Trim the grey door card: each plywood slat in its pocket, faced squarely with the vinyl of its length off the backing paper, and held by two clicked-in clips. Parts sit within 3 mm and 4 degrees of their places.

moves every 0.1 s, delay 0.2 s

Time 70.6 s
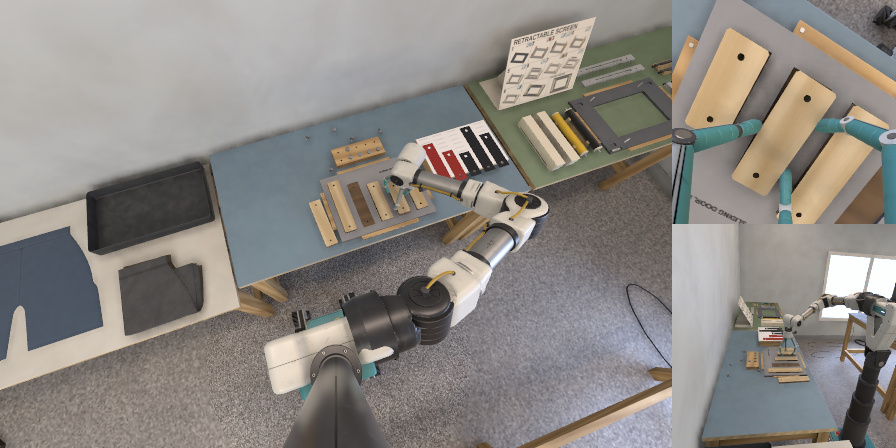C569 R566776389502600500406502467069t500465700i536526698m463522700e618670322

R499501498m501493500
R499501498m504496499
hold
R500500497
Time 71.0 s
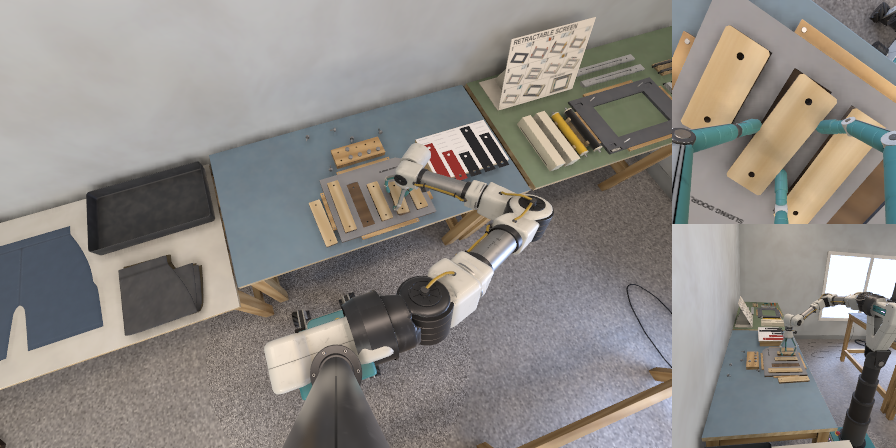C569 R566776389498600500406498465071t500464700i536528698m460519700e619669320

hold
R500500498499500499500i500499500m503503500
Rm505504500
R500499499m506505500
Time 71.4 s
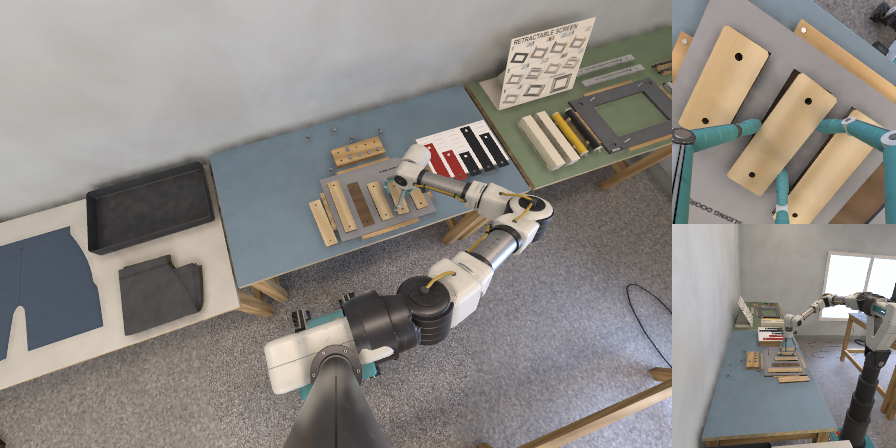C569 R566777389498600500406498465071t500464700i536528698m462520699e619669320

R500499499500500498500i499499499m505501500
R499500499501500496500m502497500
R497500499502500495500t500503500m498492500
hold
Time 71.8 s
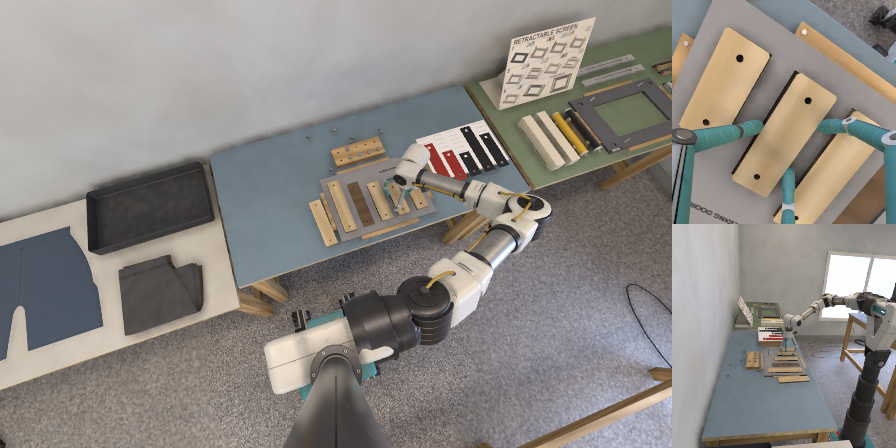C569 R566777389500600499406500465068t500466700i536528697m467526699e619670321

Rm493494500
R500500499m491495501
Rm490496501
Ri500500499m490496501
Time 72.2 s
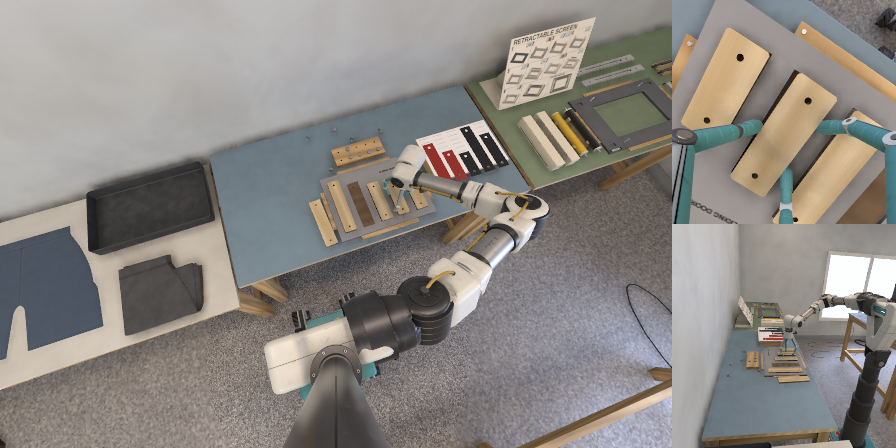C569 R566777389503600501406503465069t500465700i536528697m464522699e618670322

Rm492496501
R499498499m494496501
R499496499
R499495499
R499494499500500500500
